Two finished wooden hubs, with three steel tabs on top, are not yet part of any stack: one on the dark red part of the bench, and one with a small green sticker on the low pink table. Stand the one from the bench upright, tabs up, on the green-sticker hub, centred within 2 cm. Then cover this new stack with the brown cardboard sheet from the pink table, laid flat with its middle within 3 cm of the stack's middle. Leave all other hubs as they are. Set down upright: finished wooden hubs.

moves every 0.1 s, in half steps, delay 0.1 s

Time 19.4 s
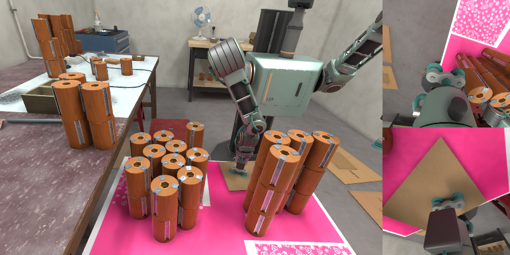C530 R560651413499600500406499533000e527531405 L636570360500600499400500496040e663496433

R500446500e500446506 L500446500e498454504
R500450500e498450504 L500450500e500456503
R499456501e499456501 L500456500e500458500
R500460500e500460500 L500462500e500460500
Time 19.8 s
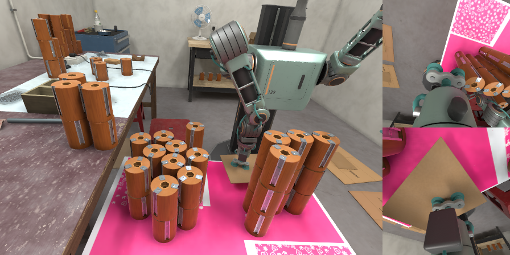C530 R561640414499600500406499533000e527521406 L636560360500600499400500496040e663487433

R500458500e500458500 L500460500e500458500
R500460500e500460500 L500458500e500458500
R500458500e500458500 L500458500e500458500
R500460500e500460500 L500460500e500460500
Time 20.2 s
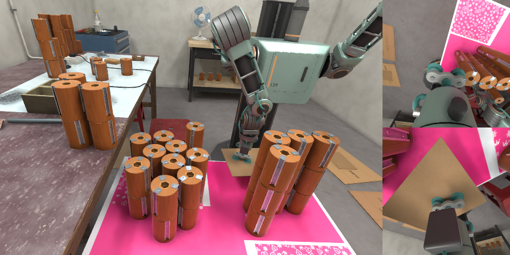C530 R560632414499600500406499533000e527512406 L636551360500600499400500496040e663478433

R500460500e500460500 L500460500e500460500
R500460500e500460500 L500460500e500460500
R500458500e500458500 L500460500e500460500
R500462500e500462500 L500462500e501460499
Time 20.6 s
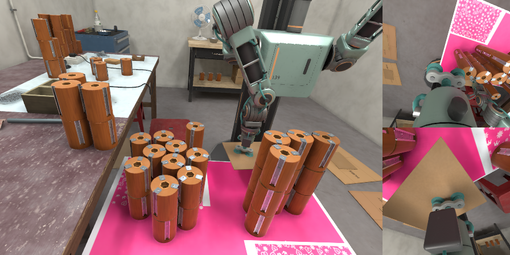C530 R560623414499600500406499533000e527503406 L636543360500600499400500496040e663469433

R500470500e500470494 L500470500e502462496
R500484500e500482494 L500484500e502474496
hold
hold
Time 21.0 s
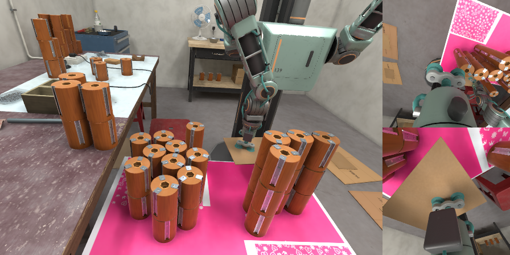C530 R560618414499600500406499533000e527497405 L636538360500600499400500496040e663462432

hold
hold
hold
R485474498499496499500
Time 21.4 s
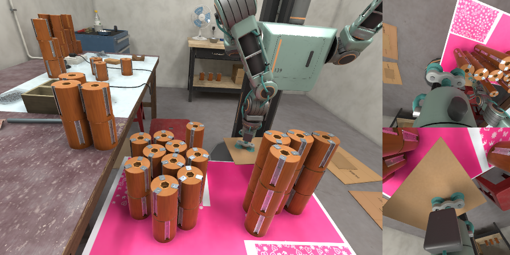C530 R560618414499600500406499533000e527497405 L636537360500600499400500496040e663462432

R469446495500494497500
R455424489501492499500
R446412481503490500500
R437412481503492500500
